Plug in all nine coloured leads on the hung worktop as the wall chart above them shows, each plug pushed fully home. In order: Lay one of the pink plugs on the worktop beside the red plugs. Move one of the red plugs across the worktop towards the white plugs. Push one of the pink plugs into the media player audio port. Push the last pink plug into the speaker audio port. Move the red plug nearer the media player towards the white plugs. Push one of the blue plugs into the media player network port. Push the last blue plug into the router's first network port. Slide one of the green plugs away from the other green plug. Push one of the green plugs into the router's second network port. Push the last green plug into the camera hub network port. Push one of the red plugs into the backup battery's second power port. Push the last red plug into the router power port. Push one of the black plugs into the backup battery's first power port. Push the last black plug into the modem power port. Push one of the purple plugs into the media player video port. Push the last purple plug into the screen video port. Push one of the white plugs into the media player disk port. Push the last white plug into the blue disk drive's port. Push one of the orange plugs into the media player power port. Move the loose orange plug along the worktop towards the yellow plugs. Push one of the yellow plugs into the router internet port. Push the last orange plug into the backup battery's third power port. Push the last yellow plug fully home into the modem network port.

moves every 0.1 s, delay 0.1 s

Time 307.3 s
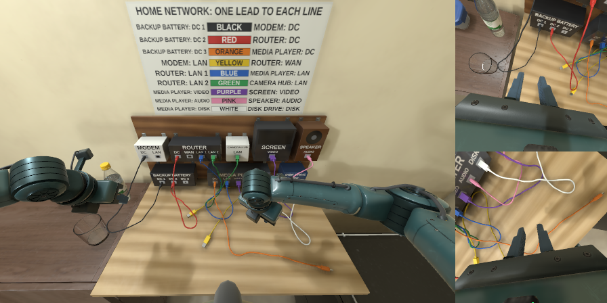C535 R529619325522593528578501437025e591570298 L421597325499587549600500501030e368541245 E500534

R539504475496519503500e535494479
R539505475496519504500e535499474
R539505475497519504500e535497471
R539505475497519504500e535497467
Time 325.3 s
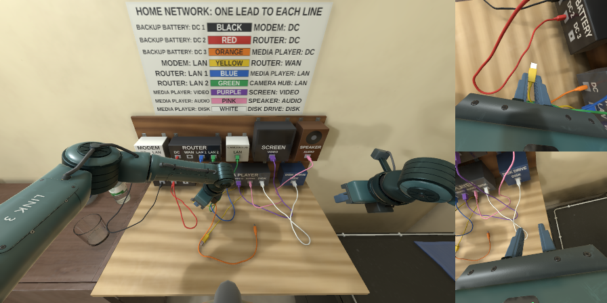C535 R586598326499587550600500502030e636543242 L472628349453585525548501588014e435552308 E500534

L499474495501519501500e481477498
L498475497501519500500e480476496
L496477500500519500500e480479495
L494479502500519501500e478481493
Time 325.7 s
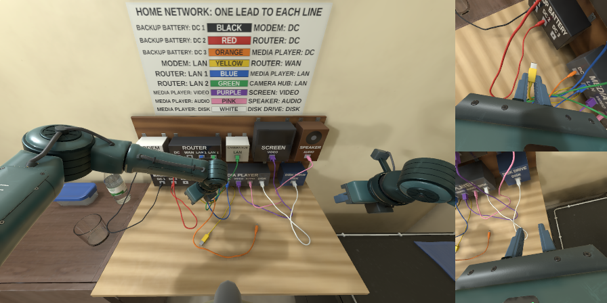C535 R586598326499587550600500502030e635543242 L471617347462584538571500571014e427542307 E500534

L493479505501519501500
L492480506501519500500
L491481508500519500500
L489483510501519500500
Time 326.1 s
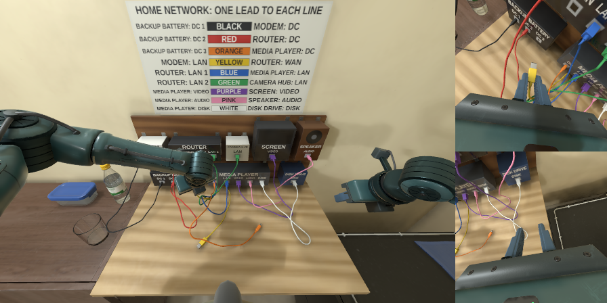C535 R586597326499586550600500502030e635543242 L468608349473583548588500548014e417534303 E500534

L489484512501519500500
L489485514501519500500e477489486
L490489521501518500500
L491494529501517500500
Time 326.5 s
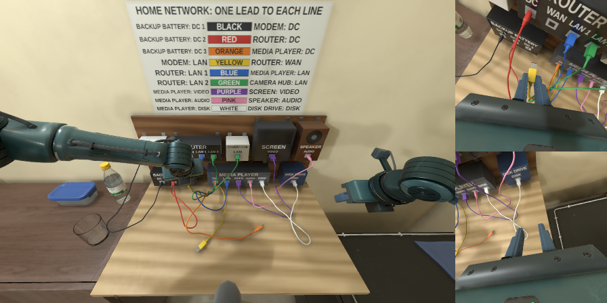C535 R586597326499587550600500502030e636543242 L463602354488583555598500522014e406530298 E500534

L495498533500513500500
L498499534500510500500
L500498527501506500500e506501504
L500498517501504500500e504498502
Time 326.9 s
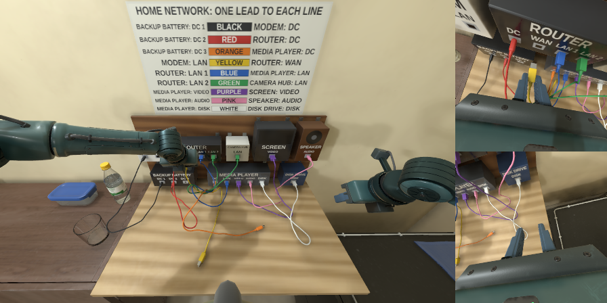C535 R586597326499587550600500502030e636543242 L461601368497582557600500504014e404531296 E500534

L500499508
hold
hold
hold
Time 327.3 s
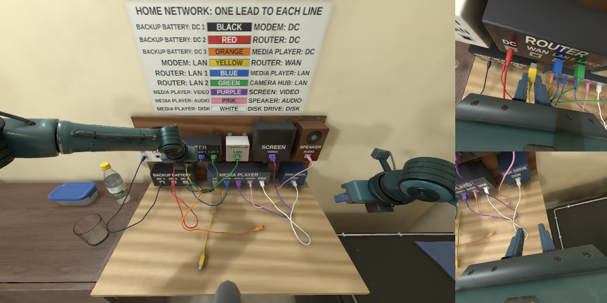C535 R586598326499587550600500502030e636543242 L461600371499582557600500502014e405530297 E500534

hold
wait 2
L500500501
L500500503
L500499505
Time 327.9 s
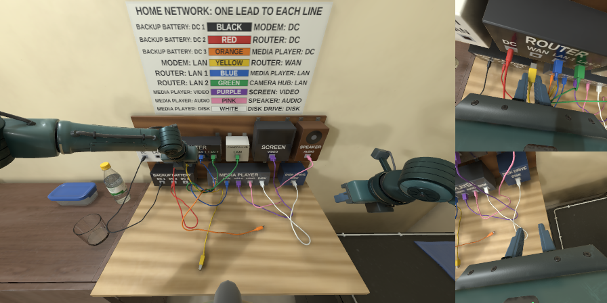C535 R586597326499587550600500502030e635543242 L461600371499582557600500502014e405531297 E500534

L500499505
L501500505
L501500506
L500500506
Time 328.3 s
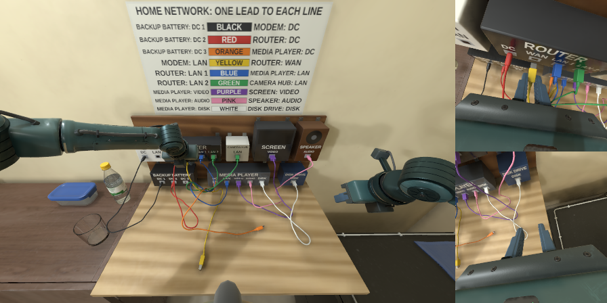C535 R586597326499587550600500502030e636543242 L461600374499582557600500502014e406531298 E500534

L500500505
L500500505
L500500505
L500500506
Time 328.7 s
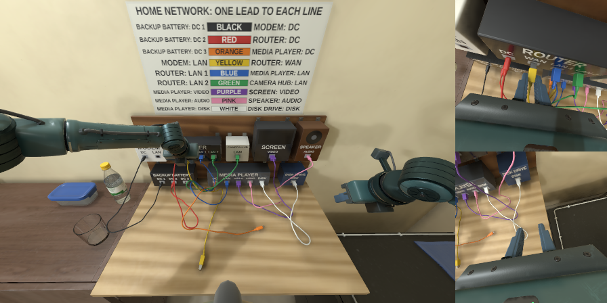C535 R586597326499587550600500502030e636543242 L461600376499582557600500502014e407531298 E500534

L500500507
L500500507
L500500507
L500501509
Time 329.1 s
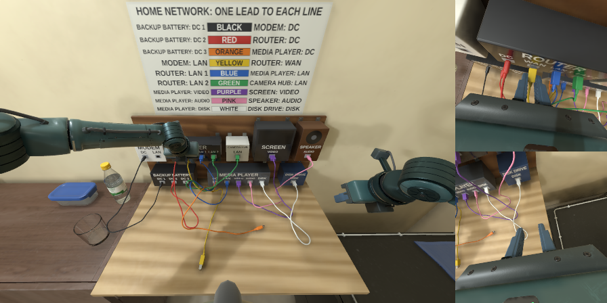C535 R586597326499586550600500502030e636543242 L461600378498582557600501502014e408532299 E500534

L500501510
L500501512
L500501511
L500500512501501499500
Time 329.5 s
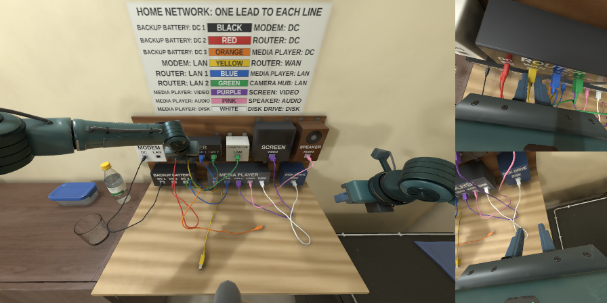C535 R586597326499586550600500502030e636543243 L461600379498583556600501502014e409532300 E500534

L500501514
L500502503500500500500
L500501503501500500500
L501501503
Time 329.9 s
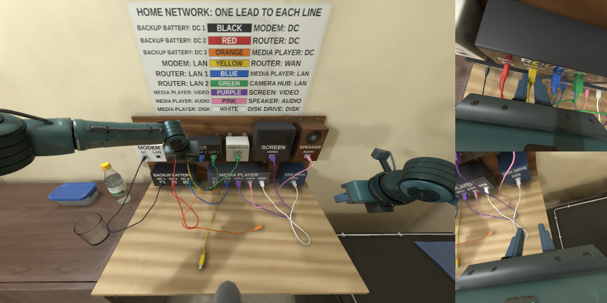C535 R586597326499586550600500502030e636543242 L461600379499583555600501501014e409533300 E500534

L501501503501500500500
hold
hold
hold
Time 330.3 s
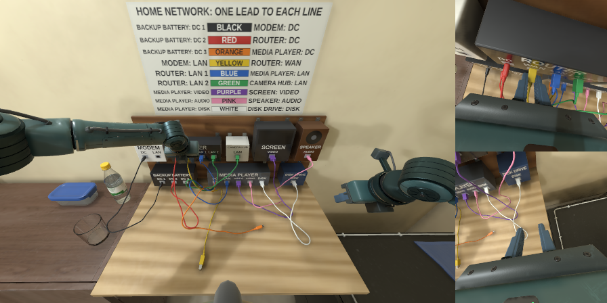C535 R586597326499586550600500502030e636543242 L461600379498583556600501502014e409533300 E500534

hold
hold
hold
hold
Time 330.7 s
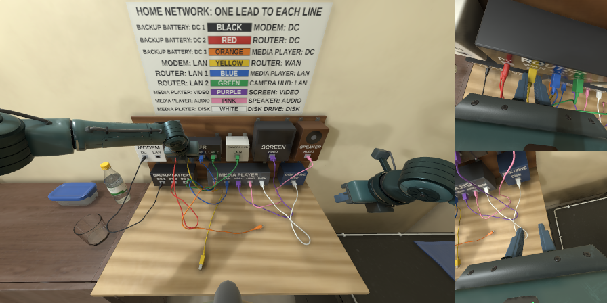C535 R586597326499586550600500502030e636543242 L461600379498583556600501502014e409533300 E500534

hold
hold
hold
hold
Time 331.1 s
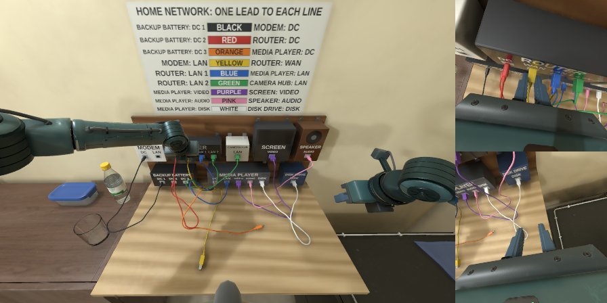C535 R586597326499586550600500502030e636543242 L461600379498583556600501502014e409533300 E500534

L500501501500500500500
hold
hold
hold
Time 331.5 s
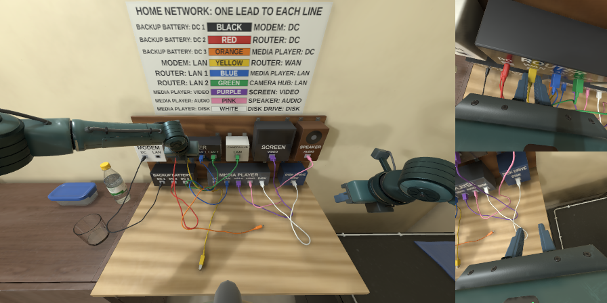C535 R586597326499586550600500502030e636543242 L461600379498583556600501501014e409533299 E500534

L500500500
hold
hold
hold
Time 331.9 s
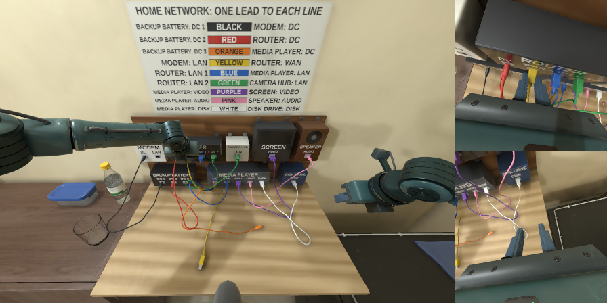C535 R586597326499587550600500502030e636543242 L461600379498583556600501501014e409532299 E500534

hold
L500500500500500500512
hold
hold
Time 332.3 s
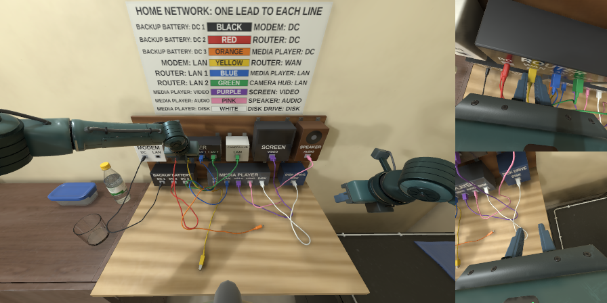C535 R586597326499587550600500502030e636543242 L461600379498583556600501501015e409533299 E500534

hold
L500498499
L500494496501500499500
L501491487
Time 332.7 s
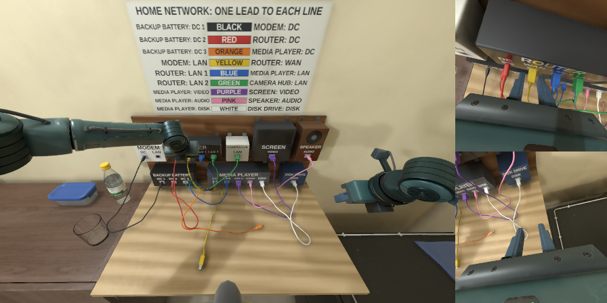C535 R586597326499587550600500502030e636543242 L461600378498583556600501501026e408532299 E500534

L502489472
L506492461500504500500
L516502455499511500500e485493489
L524512455499516500497
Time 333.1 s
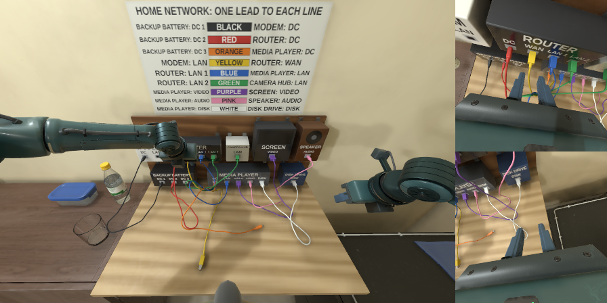C535 R586597326499587550600500502030e635543242 L463596366502582557600500497026e403530295 E500534

L529517458498518501500
L530518463498519500500
L531519467498520500500
L532519472498520500500e509506507
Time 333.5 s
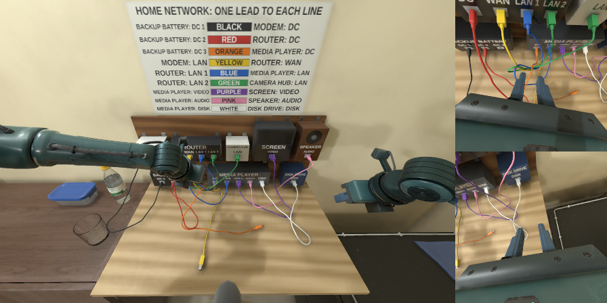C535 R586597326499587550600500502030e635543242 L475603349516583553596500471023e400531294 E500534

L535520477499520500500e514506510
L538520484499519500500
L540522489498519501500
L541521493499520501500
